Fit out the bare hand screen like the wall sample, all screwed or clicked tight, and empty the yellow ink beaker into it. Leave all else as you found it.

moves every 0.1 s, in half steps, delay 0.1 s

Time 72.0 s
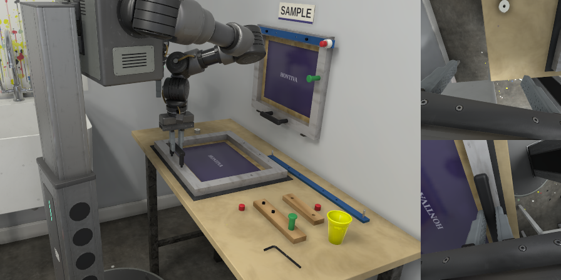C522 R472634554500600500409500458017e528542554 L445611656500600500511500401110e395529685

hold
hold
R500508500
R500516500500500500512
R500512498
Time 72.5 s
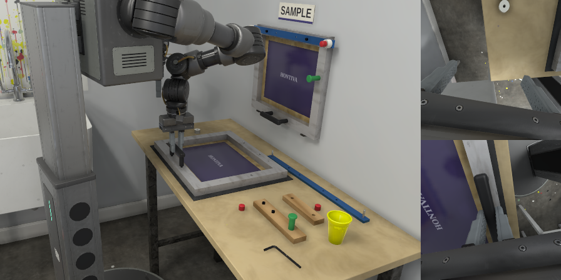C522 R472635554500600500409500458017e528543553 L445611656500600500511500401110e395529685

hold
hold
R500496500
R500478500
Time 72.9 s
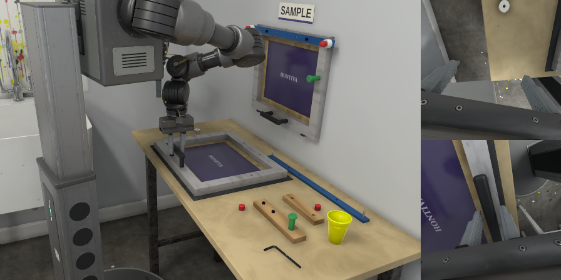C522 R472636554500600500409500458029e528544553 L445611656500600500511500401110e395529685

R500462500
R500472500
R500490500
hold
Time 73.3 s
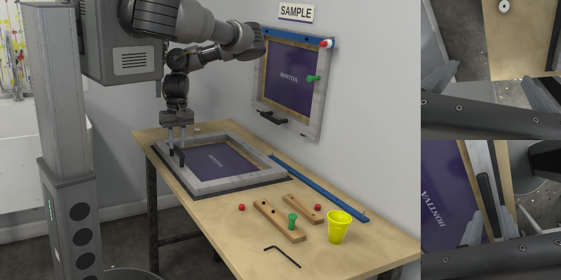C522 R472631554500600500409500458029e529539554 L445611656500600500511500401110e395529685

R500500500500500500471
hold
hold
hold
hold
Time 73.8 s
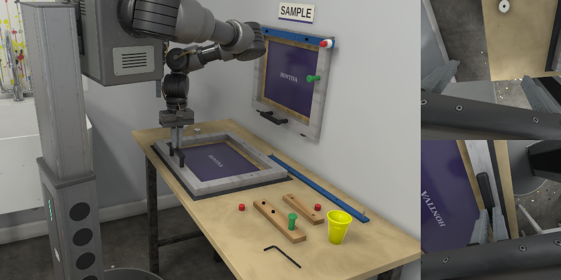C522 R472631554500600500409500458001e529539554 L445611656500600500511500401110e395529685

hold
hold
R500510498
R498520498
R500526500
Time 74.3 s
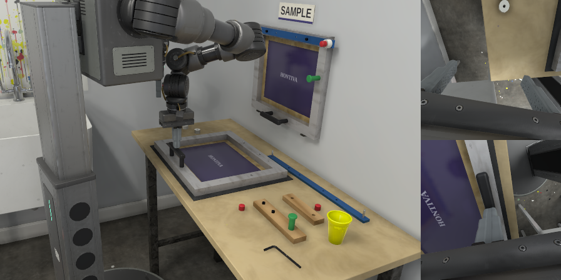C522 R472632554500600500409500458000e529540554 L445611656500600500511500401110e395529685

R500532500
R500534500
hold
R504502503500500500510
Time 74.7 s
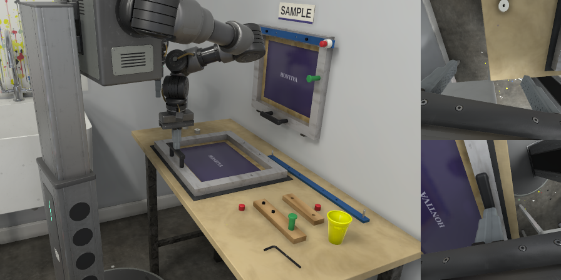C522 R472632554500600500409501458000e529541554 L444611656500600500511500401110e395529685

R504502503500500500505
R502502500
hold
hold
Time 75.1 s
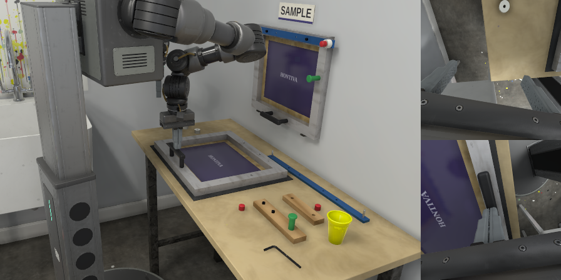C522 R473632555500600500409500459000e529541554 L445611656500600500511500401110e395529685

hold
hold
hold
hold
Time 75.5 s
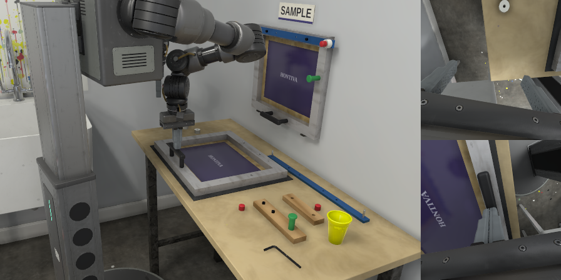C522 R473632555500600500409501459000e529541554 L445611656500600500511500401110e395529685

hold
R498508498
R498516498
R498524498
R498530498
hold
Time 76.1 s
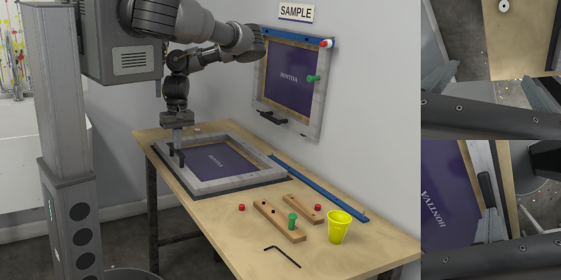C522 R473632555501600500409501459000e529541554 L444611656500600500511500401110e395529685

hold
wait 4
L504500503
hold
hold
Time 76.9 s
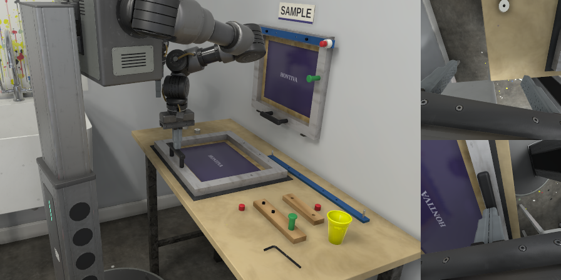C522 R473632555501600500409501459000e529541554 L444611656500600500511500401110e395529685

hold
R498512498
R503494494500500502540
R529478485500500502540 L502498500
R557470473500500500540
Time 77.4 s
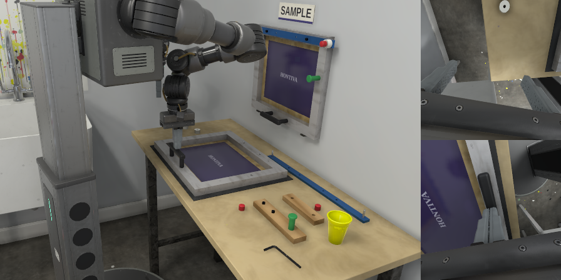C522 R474631554500600500409500459007e529541553 L445611657500600500511500401110e395529685

R581478463500498500532
R595490457
R600496458
R602502461e569476380
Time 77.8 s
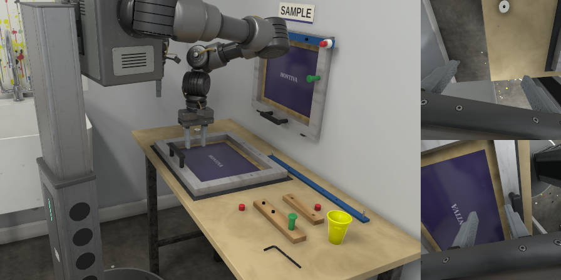C522 R492627546500600500409500458046e544534538 L445611656500600500511500401110e395529685

R601504467
R600506471
R604508473
R607510478
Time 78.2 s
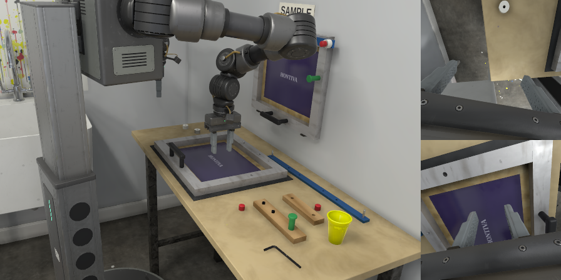C522 R514628539500600500409500458046e557530512 L445611656500600500511500401110e395529685

R607510480
R604512483e510482431
R604512485
R606512488
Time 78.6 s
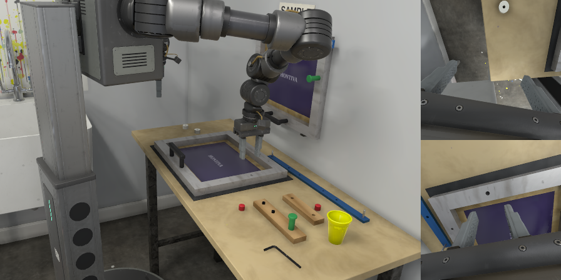C522 R537630534499600500409499458046e561526492 L445611656500600500511500401110e395529685

R608512488
R608514488500498498500
R608514488
R605514490e501500508
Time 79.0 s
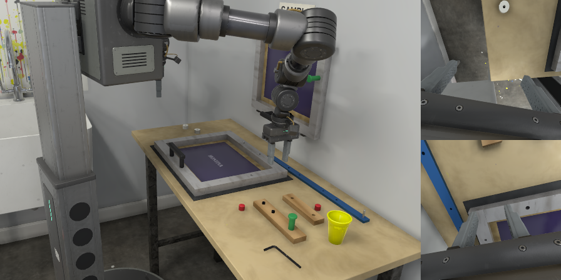C522 R560633532500600500410500457046e561525484 L445611656500600500511500401110e395529685

R601514491500500500500
R592512494
R570510494
R547506496
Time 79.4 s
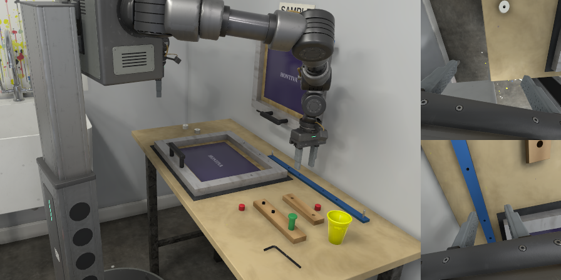C522 R581636530499600500410499457046e561526487 L445611656500600500511500401110e395529685

R523504496
hold
R500500500
hold
